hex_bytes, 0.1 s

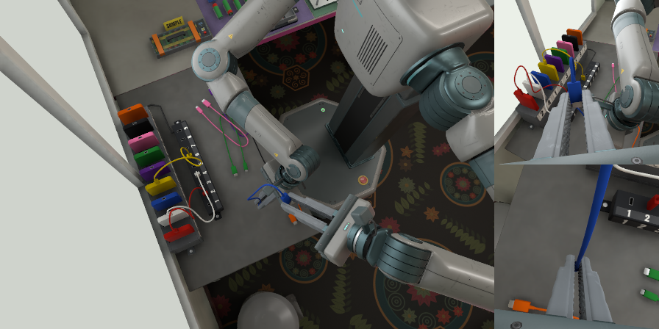R 40 1136 226, -36 91 -20, -50 0 87, 7. L 95 824 163, -67 57 48, 59 0 81, 16. Base. Camera 1226, 0 96 29, 100 0 0

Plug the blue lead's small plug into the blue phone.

82482E7C57F47FA80AFF08077B880C800800800FFF800800800
